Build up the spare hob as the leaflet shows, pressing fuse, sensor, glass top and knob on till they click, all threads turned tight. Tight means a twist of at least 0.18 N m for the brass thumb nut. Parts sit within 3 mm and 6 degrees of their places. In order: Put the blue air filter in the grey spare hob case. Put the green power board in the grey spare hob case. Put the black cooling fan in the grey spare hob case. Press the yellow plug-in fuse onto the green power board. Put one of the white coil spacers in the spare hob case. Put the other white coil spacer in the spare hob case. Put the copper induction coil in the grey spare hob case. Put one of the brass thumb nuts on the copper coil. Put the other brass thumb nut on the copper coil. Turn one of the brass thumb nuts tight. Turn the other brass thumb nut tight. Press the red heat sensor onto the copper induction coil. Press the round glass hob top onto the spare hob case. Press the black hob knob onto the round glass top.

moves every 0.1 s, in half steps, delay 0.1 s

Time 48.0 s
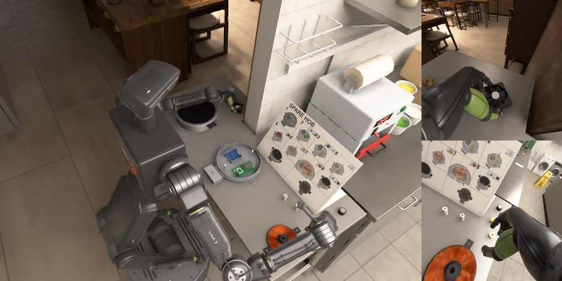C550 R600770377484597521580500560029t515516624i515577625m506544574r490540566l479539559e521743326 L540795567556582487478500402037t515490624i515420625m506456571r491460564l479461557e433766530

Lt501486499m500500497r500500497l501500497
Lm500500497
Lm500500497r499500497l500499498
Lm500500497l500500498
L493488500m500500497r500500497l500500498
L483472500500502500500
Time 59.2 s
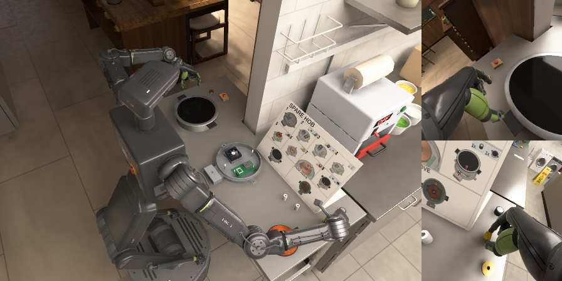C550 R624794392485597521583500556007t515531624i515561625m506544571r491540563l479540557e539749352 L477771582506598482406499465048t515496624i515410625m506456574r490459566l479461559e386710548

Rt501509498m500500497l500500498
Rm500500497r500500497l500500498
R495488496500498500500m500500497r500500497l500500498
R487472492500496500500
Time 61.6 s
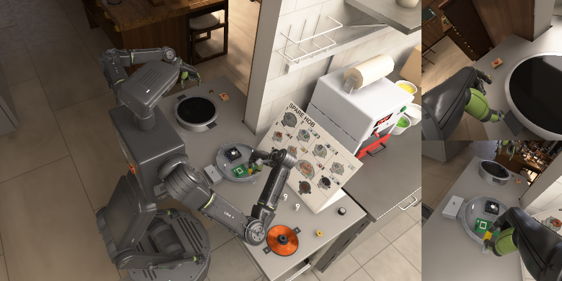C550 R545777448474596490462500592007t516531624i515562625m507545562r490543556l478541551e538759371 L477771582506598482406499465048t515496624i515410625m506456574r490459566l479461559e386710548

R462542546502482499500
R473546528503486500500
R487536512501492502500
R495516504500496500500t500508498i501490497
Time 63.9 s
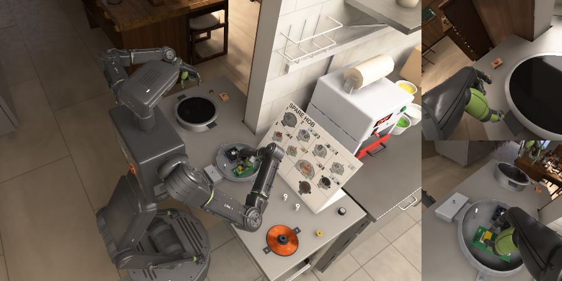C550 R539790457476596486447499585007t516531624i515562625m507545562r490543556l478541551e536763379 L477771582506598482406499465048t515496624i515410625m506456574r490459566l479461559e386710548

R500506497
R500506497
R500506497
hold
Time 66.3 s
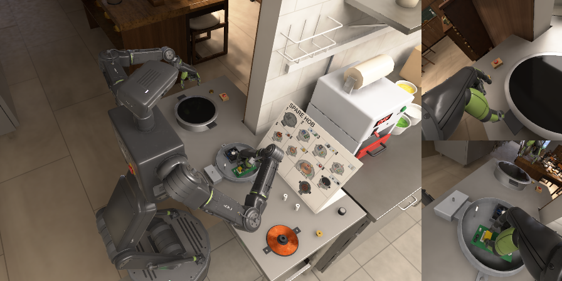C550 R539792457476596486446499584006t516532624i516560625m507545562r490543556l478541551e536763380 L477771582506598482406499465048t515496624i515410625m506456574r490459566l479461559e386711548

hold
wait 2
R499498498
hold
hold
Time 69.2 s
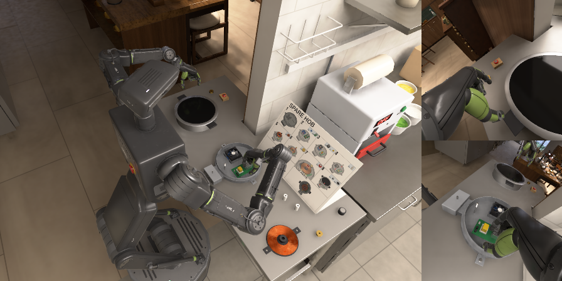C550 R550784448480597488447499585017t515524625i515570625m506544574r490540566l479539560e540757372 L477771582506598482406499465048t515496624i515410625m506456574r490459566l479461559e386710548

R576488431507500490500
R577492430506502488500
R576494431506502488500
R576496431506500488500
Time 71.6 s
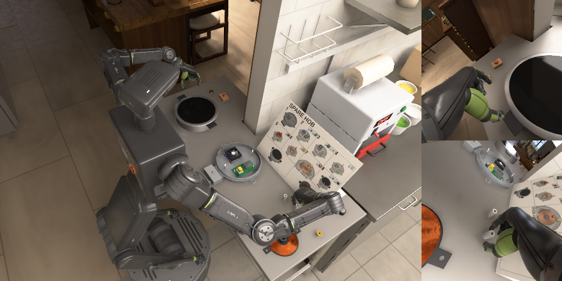C550 R597795408500600500449500586016t515525625i516568625m506544574r490540566l479539560e545747361 L477771582506598482406499465048t515496624i515410625m506456574r490459566l479461559e386710548

R499498498
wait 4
R497498500
hold
hold
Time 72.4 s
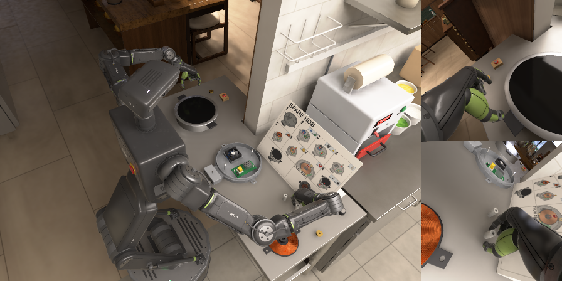C550 R597795408500600500449500586016t515525625i516568625m506544574r490540566l479539560e545747361 L477771582506598482406499465048t515496624i515410625m506456574r490459566l479461559e386710548

hold
Rt500506500i500495500
hold
Rt500506500i500495500
Rt500505500i500495500
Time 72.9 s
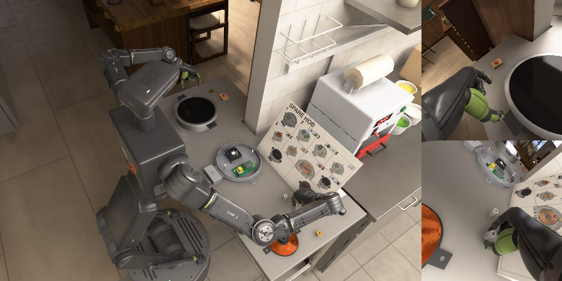C550 R597795408500600500449500586008t515531625i516564626m506544574r490540566l479539560e545747361 L477771582506598482406499465048t515496624i515410625m506456574r490459566l479461559e386710548

Rt500505500i500495500
Rt499505500i500494500
Rt500503499i500497499
Rt500507497i501493497m500500498r500500499l500500499
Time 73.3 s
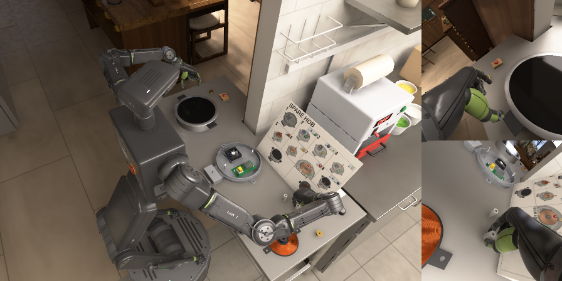C550 R597795408500600500449500586004t515534625i515560626m506544574r490540566l479539560e545747361 L477771582506598482406499465048t515496624i515410625m506456574r490459566l479461559e386710548

Rt501510496i501491496m500500497r500500497l500500497
Ri501492497m500500497
Ri501492498m500500497r500500497l501500497
Rt501509498m500500497r500500497l501501498
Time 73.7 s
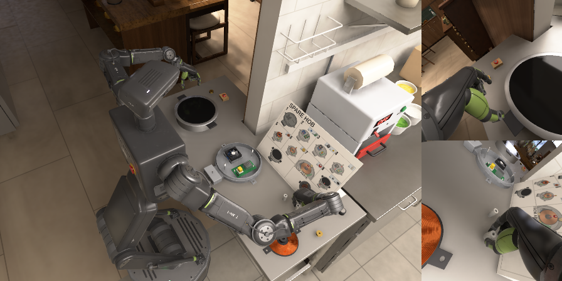C550 R597795408500600500449500586002t515535624i516560625m506544571r490540563l479539557e545747361 L477771582506598482406499465048t515496624i515410625m506456574r490459566l479461559e386710548

Rm500500497l501501498
Ri501491497m500500497r500500497l500500498
hold
R497492500m500500497r500501497l500500498
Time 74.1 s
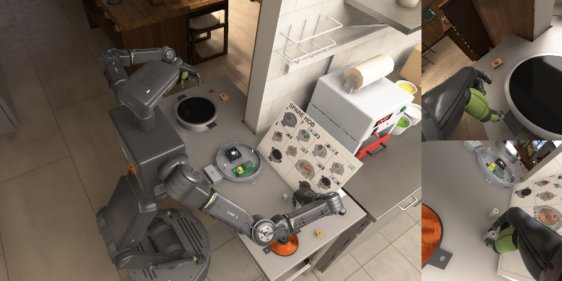C550 R597795408500600500449500586003t515534625i516560625m506544567r490540559l479540554e545747361 L477771582506598482406499465048t515496624i515410625m506456574r490459566l479461559e386710548

R497474502
R491456512m500500497l500501498
R478446531
R465446551501500502500m500501498r500501499
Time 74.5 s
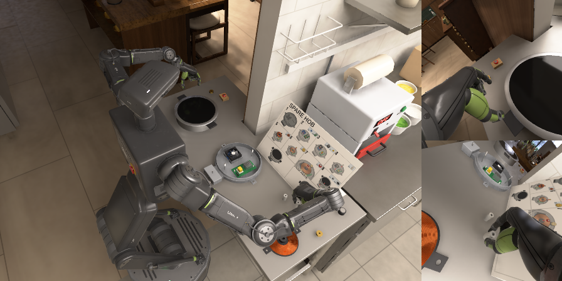C550 R595787412501600500449500586003t515534625i516560625m506544564r490541557l478541552e545746360 L477771582506598482406499465048t515496624i515410625m506456574r490459566l479461559e386710548

R456450568
R449456578
R447464582t502509497r499501499l500501499
R446470585501500502500
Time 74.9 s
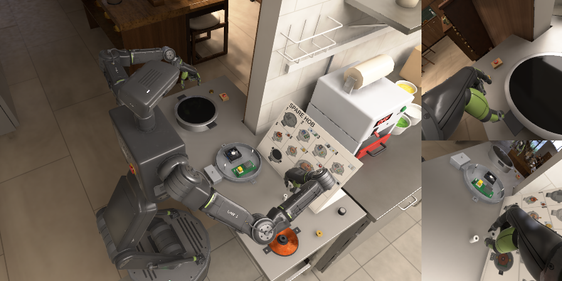C550 R585778428500600500449500586003t515534625i516560625m506545563r490542556l478541551e545748364 L477771582506598482406499465048t515496624i515410625m506456574r490459566l479461559e386710548

R446474585
R445478583
R445480583
R445484586
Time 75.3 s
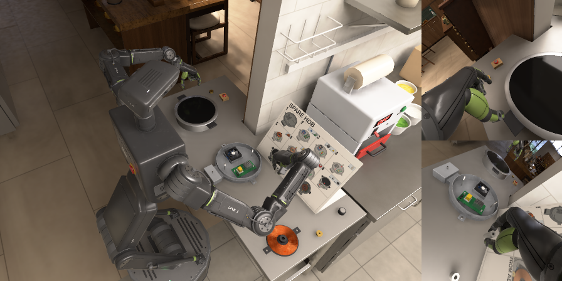C550 R573774447500600500449500586003t515534624i516560625m506545563r490542556l478542551e545750374 L477771582506598482406499465048t515496624i515410625m506456574r490459566l479461559e386710548

R445488586501500502500
R446492585
R447498582503500500500
R450506577
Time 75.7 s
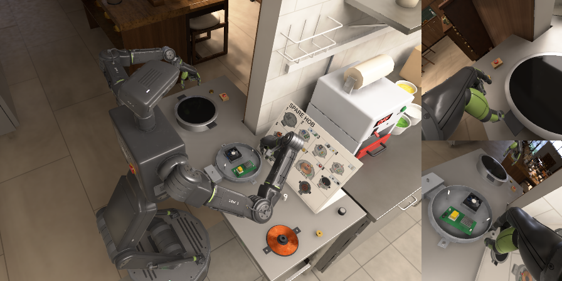C550 R562772466499600501449499586003t515534624i516560625m506545563r490542556l478542551e545752387 L477771582506598482406499465048t515496624i515410625m506456574r490459566l479461559e386710548

R456512565
R465520554
R475530536
R484530519
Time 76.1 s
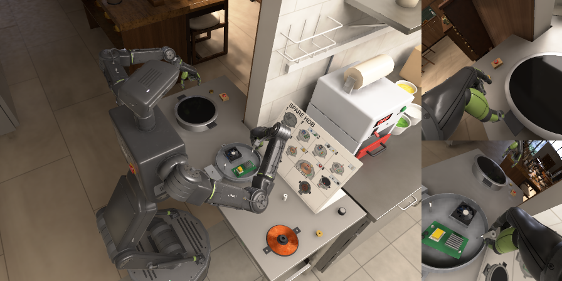C550 R554777478499600501449499586003t516534624i516560625m506545563r490542556l478542551e542755395 L477771582506598482406499465048t515496624i515410625m506456574r490459566l479461559e386710548

R492516506
R497504500
hold
hold
R500498497
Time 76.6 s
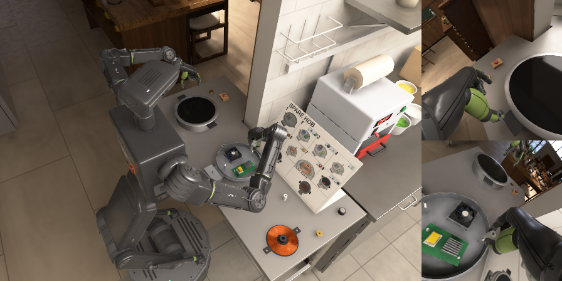C550 R553780480499600501449499586003t516534624i516560625m506545563r490542556l478542551e541756395 L477771582506598482406499465048t515496624i515410625m506456574r490459566l479461559e386710548

R504498499
R506498498
R504500499
R503504498
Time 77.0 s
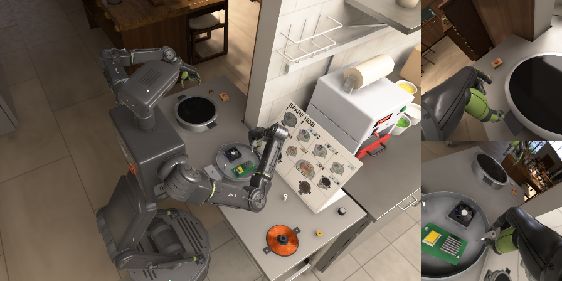C550 R555780480499600501449499586003t516534624i516560625m506545563r490542556l478542551e541755396 L477771582506598482406499465048t515496624i515410625m506456574r490459566l479461559e386710548

R500504497
R499506496
R500508497
R499510498
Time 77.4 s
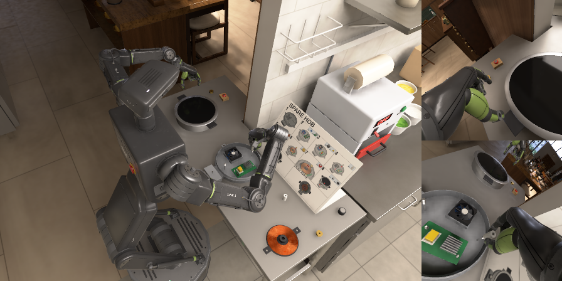C550 R555781480499600501449499586003t516535624i516560625m506545563r490542556l478542551e541756396 L477771582506598482406499465048t515496624i515410625m506456574r490459566l479461559e386710548

R499510498
R500510497
R500510497
R498510497
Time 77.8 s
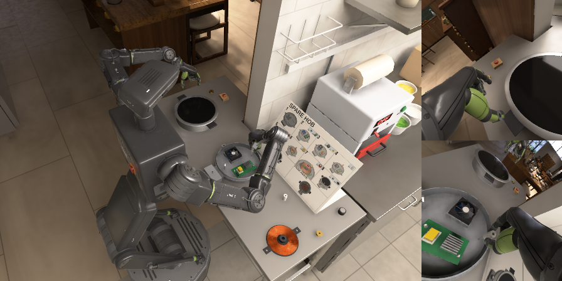C550 R555784480499600501449498586003t516535624i516560625m506545563r490542556l478542551e540757395 L477771582506598482406499465048t515496624i515410625m506456574r490459566l479461559e386710548

R498510497
R499510496
R500508497
R500508497
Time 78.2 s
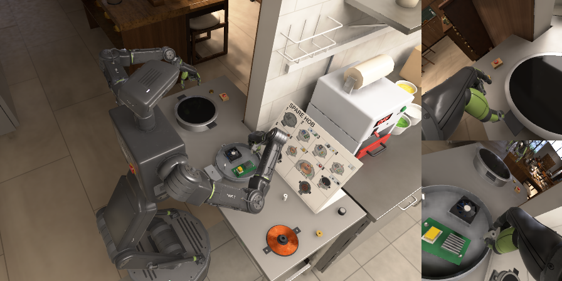C550 R555787480499600501449499586003t516535624i516560625m506545563r490542556l478542551e540758395 L477771582506598482406499465048t515496624i515410625m506456574r490459566l479461559e386710548

R499510498
R499510498
R500510497
R500510497
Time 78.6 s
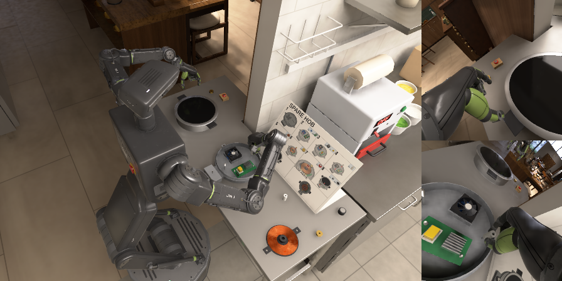C550 R555789480499600501449498586003t516535624i516560625m506545563r490542556l478542551e539758395 L477771582506598482406499465048t515496624i515410625m506456574r490459566l479461559e386710548

R499510496
R498508497t500509498r500501500
R499508498
R500510497
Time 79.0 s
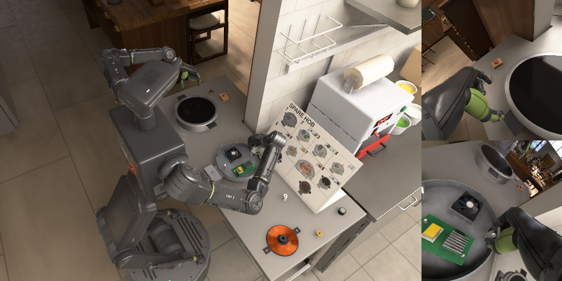C550 R555791480499600501449499586003t515535625i516560625m506545563r490543556l478542551e539759395 L477771582506598482406499465048t515496624i515410625m506456574r490459566l479461559e386710548

R500510497
R500510497
R499508498
R498506497
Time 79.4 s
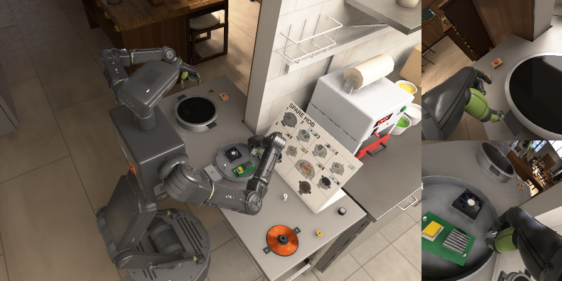C550 R555794480499600501449499586003t515535625i516560625m506545563r490543556l478542551e538760395 L477771582506598482406499465048t515496624i515410625m506456574r490459566l479461559e386710548

hold
R500502497
hold
R500498497
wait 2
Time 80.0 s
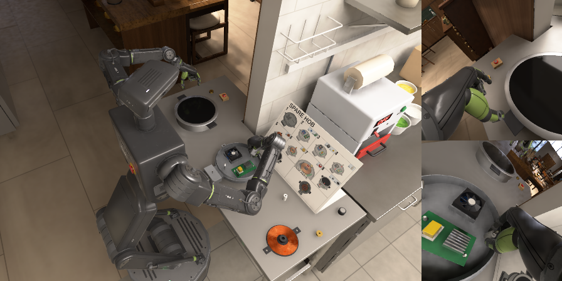C550 R555794480499600501449498586003t515535625i516560625m506545563r490543556l478542551e538760395 L477771582506598482406499465048t515496624i515410625m506456574r490459566l479461559e386710548

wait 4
Rt501504499i501496499
Rt500499500i500501500
Rt500497500i500502500
Rt500496500i499504500
Rt500491500i499508500m500499503r500498502l500499502
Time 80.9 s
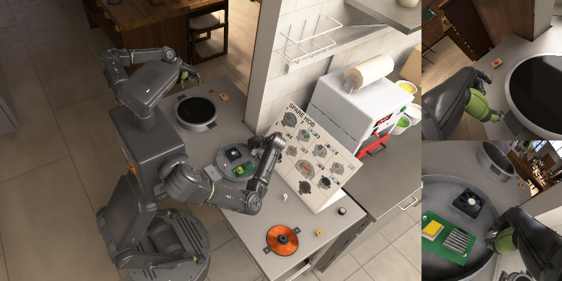C550 R555794480499600501449499586007t515532625i515563625m506545563r490543556l478542551e538760395 L477771582506598482406499465048t515496624i515410625m506456574r490459566l479461559e386710548

Rr500498504l500499503
Rt500495500i500503500m500499507r500498507l501498506
Rm500500505l501499504
Rm500500504r500500502l500500503
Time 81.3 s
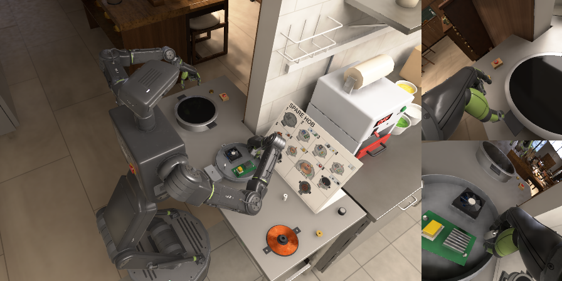C550 R555795480499600501449499586017t514525625i515569626m507544569r490541562l478540556e538760395 L477771582506598482406499465048t515496624i515410625m506456574r490459566l479461559e386710548

Rm500500502r500500502l500500502
Rm500500502r500500502
R499496498m500500502
R498484497m500500502r500500502l501500501
R498464497m500500502
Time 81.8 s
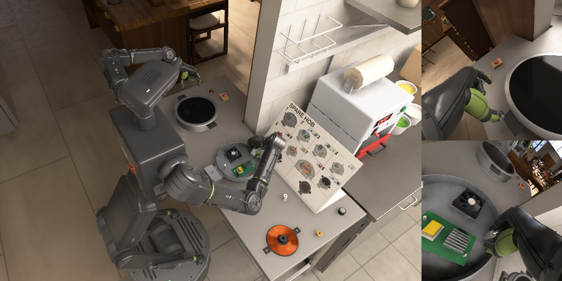C550 R555793480499600501448498586017t514525625i515568626m507544572r490541565l478540558e538760395 L477771582506598482406499465048t515496624i515410625m506456574r490459566l479461559e386710548

R501444494
R504428492l500499501
R516436468
R532458436
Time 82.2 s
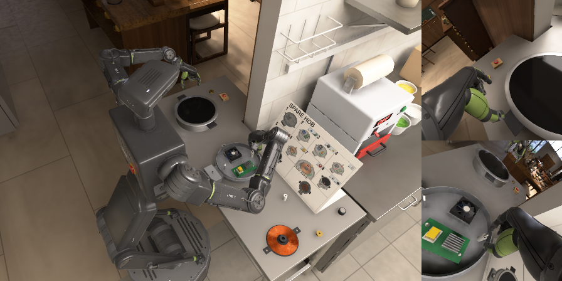C550 R556781477500600501449499586017t514525625i515568626m507544574r490541566l479539559e542756394 L477771582506598482406499465048t515496624i515410625m506456574r490459566l479461559e386710548

R544480412
R548490404
R548498404498498501500
R548502407
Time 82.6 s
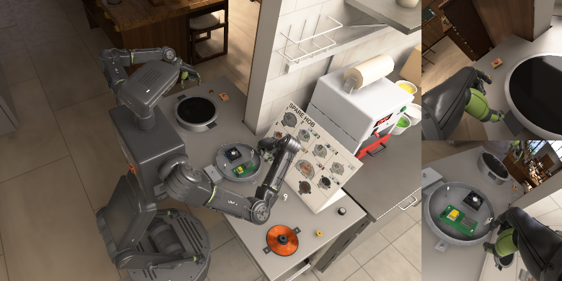C550 R566778458499600501448499586017t514525625i515568626m507544574r490541566l479539560e544754380 L477770582506598482406500465048t515496624i515410625m506456574r490459566l479461559e386710548

R548504407
R548508407
R546510408499500498500
R546512411
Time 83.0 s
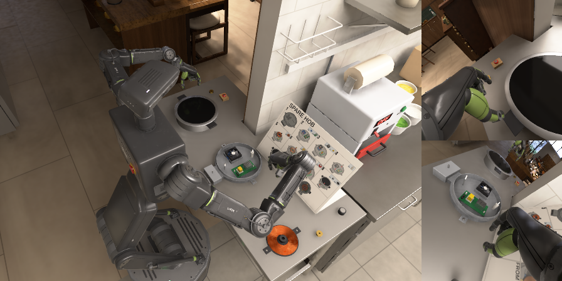C550 R576780439499600501448499585017t514525625i515568626m507544574r490541566l479539560e543752368 L477771582506598482406499465048t515496624i515410625m506456574r490459566l479461559e386710548

R541514417
R536516428
R528520444
R522524456
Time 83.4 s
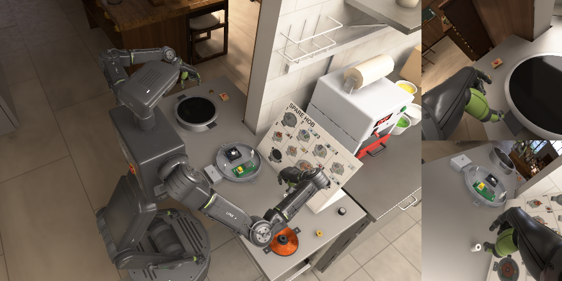C550 R584784424499600501448499585017t514525625i515568626m507544574r490541566l479539560e543750361 L477771582506598482406499465048t515496624i515410625m506456574r490459566l479461559e386710548

R513520470
hold
R500500497
hold
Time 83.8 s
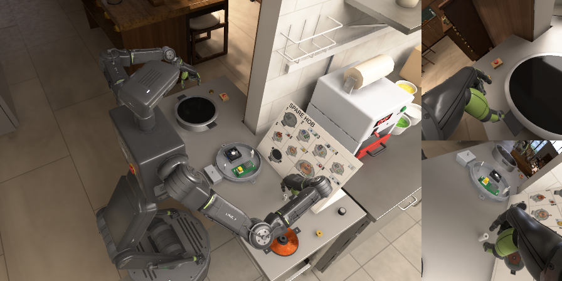C550 R586786420499600501448499585017t514525625i515568626m507544574r490541566l479539560e542750359 L477771582506598482406499465048t515496624i515410625m506456574r490459566l479461559e386710548

hold
R499508498499500498500
R498522501
R498530501
R500530500
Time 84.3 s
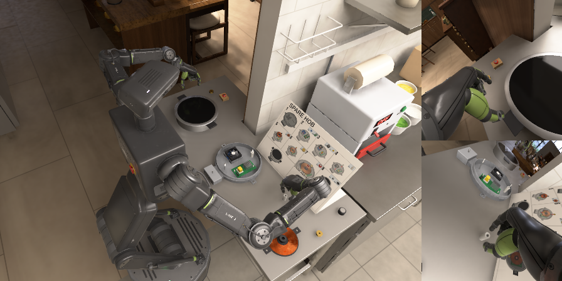C550 R586790420500600500448500585017t514525625i515568626m507544574r490541566l479539560e542751360 L477771582506598482406499465048t515496624i515410625m506456574r490459566l479461559e386710548

R499526498
R499520498
R499512498
hold
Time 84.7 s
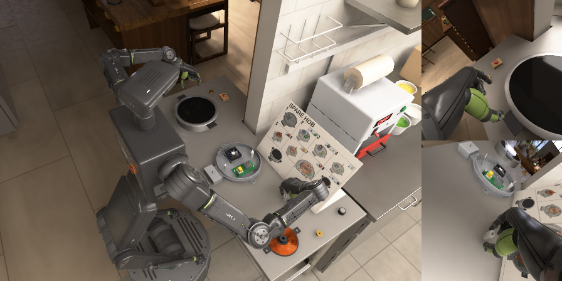C550 R586795421500600500448500585017t514525625i515568626m507544574r490541566l479539560e541752361 L477771582506598482406499465048t515496624i515410625m506456574r490459566l479461559e386710548

hold
Rt501503500i500498500
Rt500506500i500495500
Rt500506500i500494500
Rt500506500i500494500
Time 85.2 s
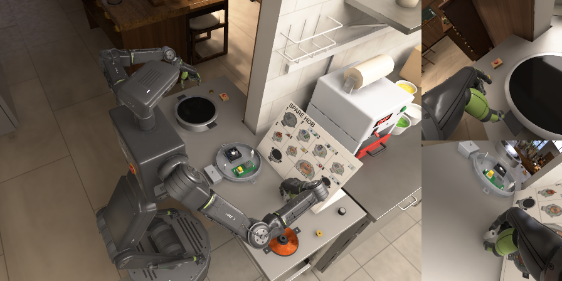C550 R586795421500600500448500585010t515530625i515564626m507544574r490541566l479539560e541752361 L477771582506598482406499465048t515496624i515410625m506456574r490459566l479461559e386710548

Rt500505500i500494500
Rt500505500i501494500
hold
Rt501505498i501495498
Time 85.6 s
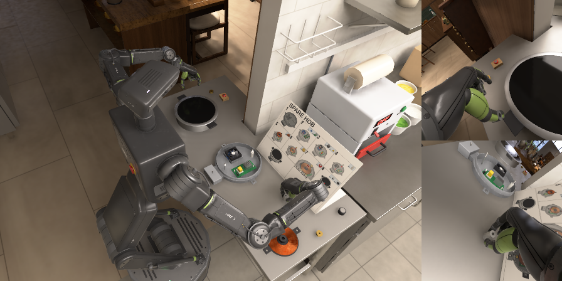C550 R586795421500600500448500585004t515533625i516560626m507544574r490541566l479539560e541752361 L477771582506598482406499465048t515496624i515410625m506456574r490459566l479461559e386710548

Rt501509497i501491497m500500497r500500497l501500498
Ri501491497
Rt501510497i502490497m500500497r500500497l501501497
Rm500500497r500500497l501500497
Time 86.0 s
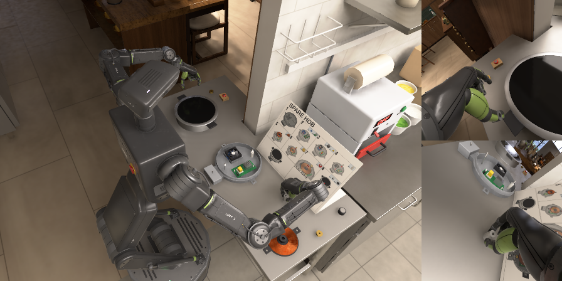C550 R586795421500600500448500585003t515534625i516559626m507544571r490541563l479539557e541752361 L477771582506598482406499465048t515496624i515410625m506456574r490459566l479461559e386710548

Rm500500497l501500497
Rm500500497r500500497l500500498
R494488499m500500497r500500497l500500498
R490472503
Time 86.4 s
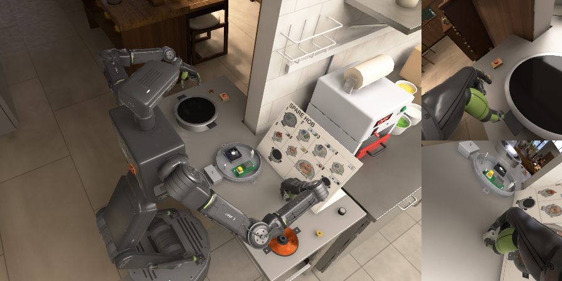C550 R586795421500600500448500585003t515534624i516559626m507544567r490540560l479539554e541752361 L477771582506598482406499465048t515496624i515410625m506456574r490459566l479461559e386710548

R472462513m500500497r500501497l500501498
R450462527
R430466537
R420468543m500501498r500501499l500501499
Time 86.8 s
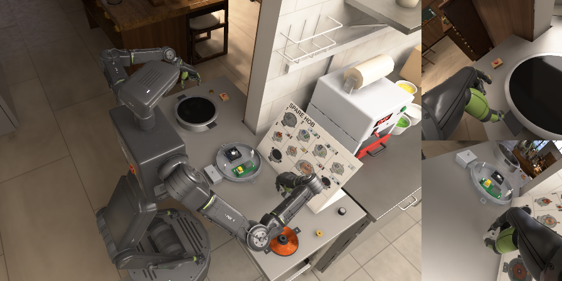C550 R576787426501600500448501585003t515534624i516559626m507544564r490541557l479540552e539753358 L477771582506598482406499465048t515496624i515410625m506456574r490459566l479461559e386710548

R413472547
R412474549
R412478549r499501499l500501499
R412478549502500503500
